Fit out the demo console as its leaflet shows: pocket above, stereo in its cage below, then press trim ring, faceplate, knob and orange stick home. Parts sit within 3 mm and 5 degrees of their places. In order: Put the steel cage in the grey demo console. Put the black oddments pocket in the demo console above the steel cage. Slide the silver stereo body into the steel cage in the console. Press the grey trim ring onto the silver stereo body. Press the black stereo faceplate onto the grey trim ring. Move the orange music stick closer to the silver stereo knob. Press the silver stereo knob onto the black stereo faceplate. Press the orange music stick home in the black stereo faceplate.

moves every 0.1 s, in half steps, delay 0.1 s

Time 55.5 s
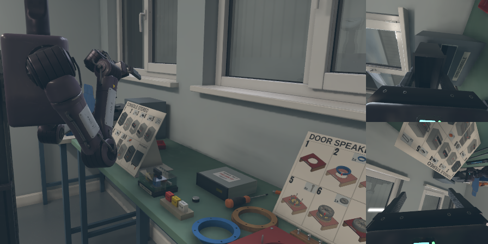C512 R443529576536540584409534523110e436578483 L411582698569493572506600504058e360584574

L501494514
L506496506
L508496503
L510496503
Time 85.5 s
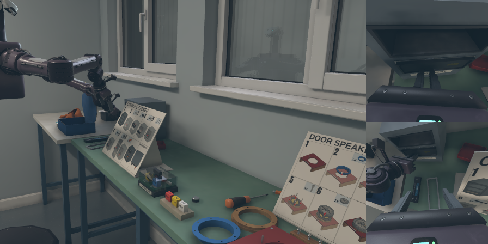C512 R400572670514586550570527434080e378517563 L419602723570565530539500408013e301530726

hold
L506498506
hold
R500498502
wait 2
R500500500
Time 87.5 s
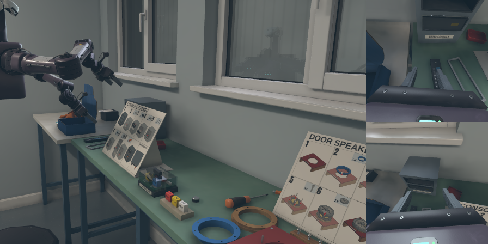C512 R410541683553562558574500433080e383514571 L364600710564570530543499410063e272533751

L375494508495494508522
L376492520495492510500
L385492538495492512517
L396492563493490514500
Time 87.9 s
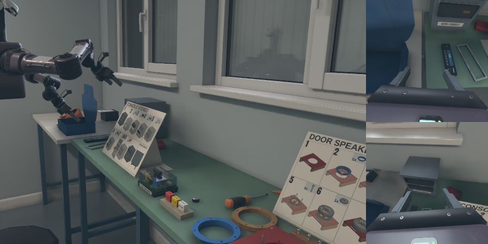C512 R410541683553562558574500433080e383514571 L338598714558576530547498412096e254534757

L422490587493488514500
L455488607495490514500
L486490613495492512500e437456506
L511492607495492510500
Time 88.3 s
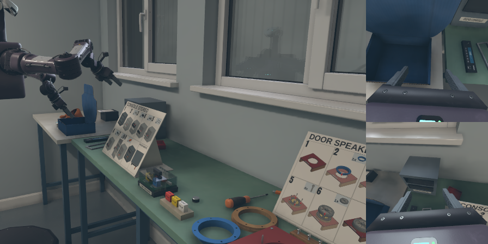C512 R409541683553562558574500433080e383514571 L327596736548582530554499416096e234525761

L520492588497494508500
L520494561498496506500
L512496535
L503496514
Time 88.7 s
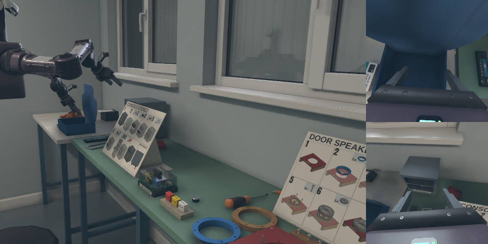C512 R410541683553562558574500433080e383514571 L332595751544585530556500417096e234523761

hold
hold
hold
hold
hold
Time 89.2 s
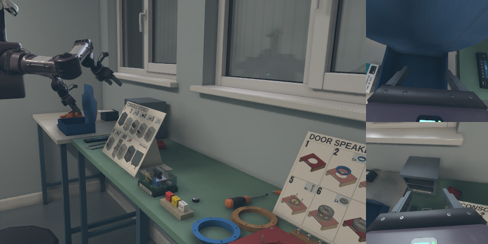C512 R409541683553562558574500433080e383514571 L332595751544585530556500417096e234523761

L498500498
hold
hold
L500498498
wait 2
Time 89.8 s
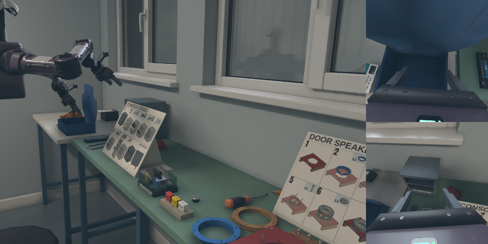C512 R409541683553562558574500433080e383514571 L332595751544585530556500417096e234523761

B499496501
B498490502
L498498496 B497482504
B497475506
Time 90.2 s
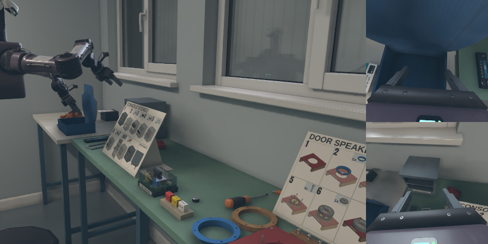C512 R411541681553562558574499433080e386514569 L333595749544585530557500418096e235523757

B496468508
B494462508
B493456510
B493451511
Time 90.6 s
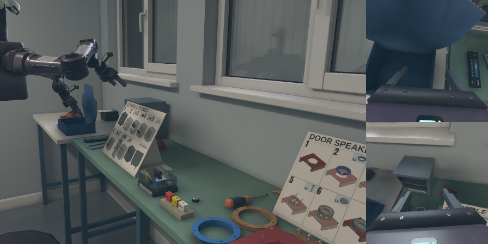C512 R419541671551562559576500435080e396514558 L340595736543585531559500419096e241523743

B492447512
B492443513
B492440514
B491438514
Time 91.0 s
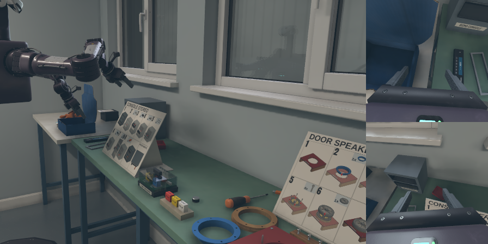C512 R431541656549562561579500438080e414514543 L349595718541585533562500422096e251523721

B491437514
B491435515
B491436515
B491437514
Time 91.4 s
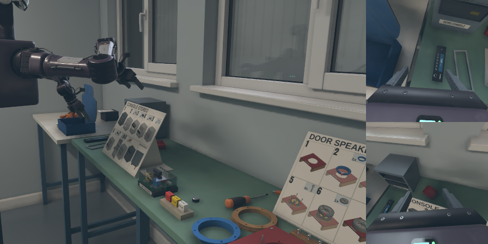C512 R447541639546562564581500442080e434514525 L362595698540585535566500425096e263523696

B491439514
B491442513
B492446512
B493450512
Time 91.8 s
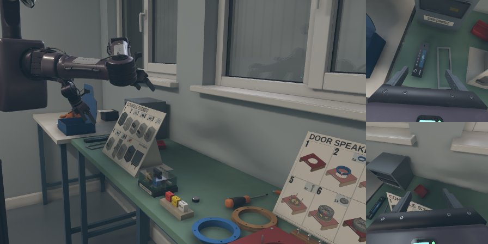C512 R461541625543562565584500445080e453514511 L374595680538585537569500427096e275523674

B494455511
B494460509
B495467507
B496473506
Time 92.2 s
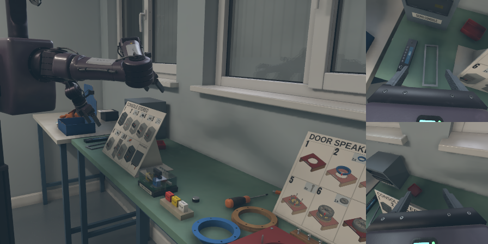C512 R472541615541562567585500448080e466514501 L383595668537585538571500430096e284523659

B497480505
B498487503
B499494501
hold
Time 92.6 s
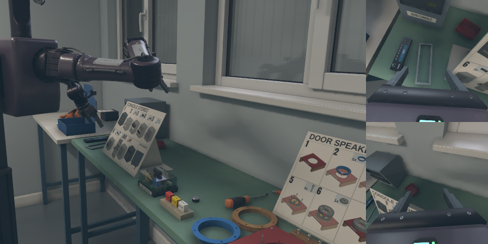C512 R475541612540562567586500449080e471514498 L386595663537585538572500430096e287523654

hold
hold
hold
hold
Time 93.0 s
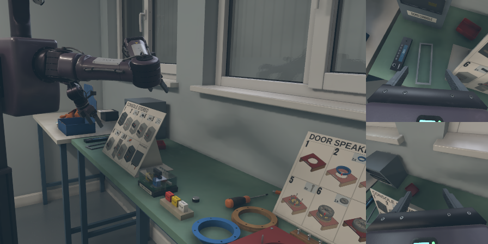C512 R475541612540562567586500448080e471514498 L385595664537585538572500430096e287523654

hold
hold
hold
L505512512
L516526525
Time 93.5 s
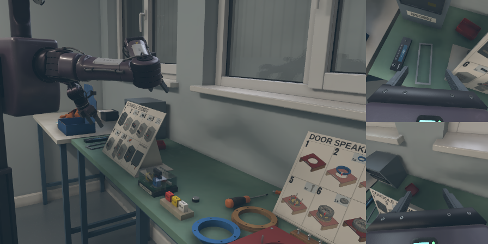C512 R475541612540562567586500448080e471514498 L386596664537585538572500430096e288524654

L524540538
L527548546500498500500
L522554536
L515554519
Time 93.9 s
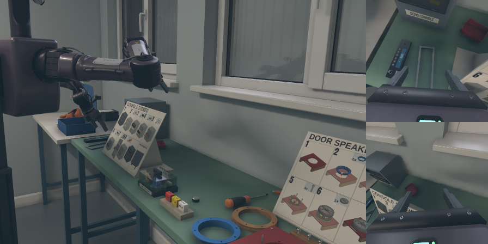C512 R475541612540562567586500448080e471514498 L392605673536585538572500431096e293528655

L507546511
L504536504
L500520502
hold
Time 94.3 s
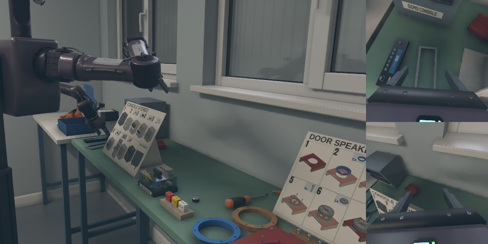C512 R475541612540562567586500448080e471514498 L394615675536585538572500431096e295531654

hold
L498498498
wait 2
L498514498
L496528496
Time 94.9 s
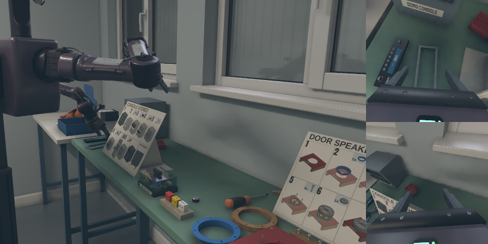C512 R475541612540562567586500448080e471514498 L394616675537585538572500431096e295532654

L496532496
L496528498
L498526500
L498522500
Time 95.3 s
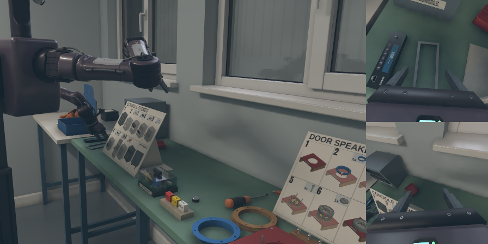C512 R475541612540562567586500448080e471514498 L393623675536585538572500431096e296534653

L498512498
L498502498
hold
L498498498500500498460
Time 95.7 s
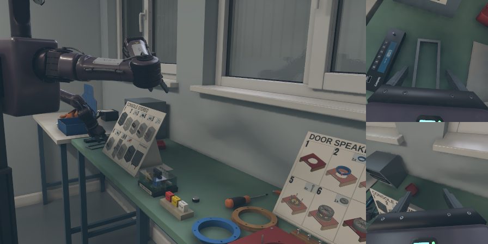C512 R475541612540562567586500448080e471514498 L393625675536585538572500431096e297535653

L498498498500500498460
L498500498500500500460
L498500500500500500460
L500498500500500500460
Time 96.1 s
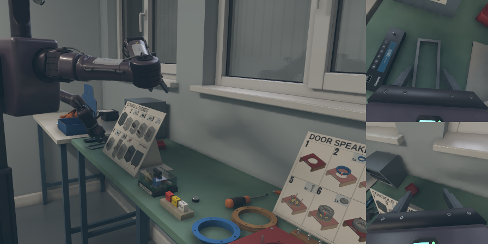C512 R475541612540562567586500448080e471514498 L393625675537585538572500431068e296535653

L498498500500500500490
L498498498500500500490
L498498498500500500490
hold
hold
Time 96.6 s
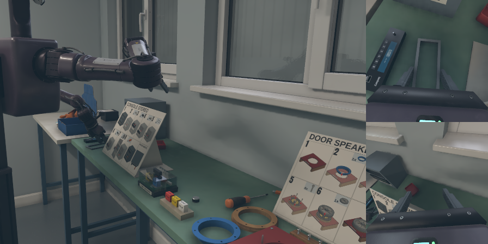C512 R475541612540562567586500448080e471514498 L393625675537585538572500431067e296535653

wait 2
L498474500
L500450502500498498500
L503444512503486490500
L508448525505472478500e492490501
